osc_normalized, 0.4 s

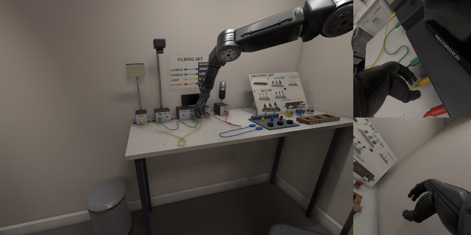R 462 -213 966, 72 -5 -69, 69 11 71, 30, tips 12 18 104, 20 61 105, 5 61 105, -8 33 56, -18 33 50. L 328 643 859, 23 -26 -94, 63 -69 35, 21, tips 13 -23 105, 20 -56 105, 5 -56 105, -9 -34 55, -18 -33 49. Base. Camera -559 507 1164, 89 31 -33, 31 -95 -4

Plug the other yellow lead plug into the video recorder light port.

[0.000, 0.000, 0.000, 0.000, 0.000, 0.000, 0.25, 0.000, 0.000, 0.000, 0.000, 0.000, 0.000, 0.000, 0.000, 0.000, 0.000, 0.000, 0.000, 0.000, 0.000, 0.000, 0.001, 0.001, 0.005, 0.000, 0.000, 0.000, 0.82, -0.001, -0.053, 0.000, 0.000, 0.039, 0.000, 0.000, 0.045, 0.000, 0.000, 0.006, 0.005, 0.000, 0.000, 0.000, 0.000, 0.000, 0.000]
